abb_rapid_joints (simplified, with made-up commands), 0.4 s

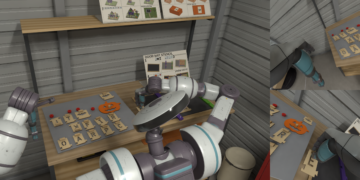R joints 136 62 -90 126 65 -78 67, 687 -212 93, 1 0 -100, 100 1 1, 6, tips 21 45 153, 29 72 154, 6 72 154. L joints 30 85 58 130 90 -110 46, 455 476 303, 0 1 -100, -97 -26 0, 119, tips 21 14 152, 30 -130 154, 6 -130 154. Torso joints 285. Base. Camera -449 439 1021, 75 -40 -53, -44 -90 6
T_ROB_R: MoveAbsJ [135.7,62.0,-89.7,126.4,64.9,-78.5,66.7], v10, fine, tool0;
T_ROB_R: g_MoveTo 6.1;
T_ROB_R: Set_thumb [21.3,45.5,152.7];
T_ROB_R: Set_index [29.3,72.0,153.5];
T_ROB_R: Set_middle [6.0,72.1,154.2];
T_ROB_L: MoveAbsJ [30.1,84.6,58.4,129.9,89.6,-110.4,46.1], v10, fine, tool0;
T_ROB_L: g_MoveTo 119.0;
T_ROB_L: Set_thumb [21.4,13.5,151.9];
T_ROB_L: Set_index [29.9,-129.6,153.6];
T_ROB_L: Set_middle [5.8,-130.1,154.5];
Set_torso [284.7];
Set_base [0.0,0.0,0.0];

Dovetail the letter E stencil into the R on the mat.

T_ROB_R: MoveAbsJ [136.0,73.5,-89.7,125.4,68.1,-74.1,54.9], v300, fine, tool0;
T_ROB_R: g_MoveTo 0.0;
T_ROB_R: Set_thumb [24.1,69.5,143.4];
T_ROB_R: Set_index [29.0,58.7,148.4];
T_ROB_R: Set_middle [6.5,63.8,150.7];
T_ROB_L: MoveAbsJ [30.1,84.7,58.4,129.9,89.6,-110.5,46.1], v10, fine, tool0;
Set_base [0.1,0.1,0.0];
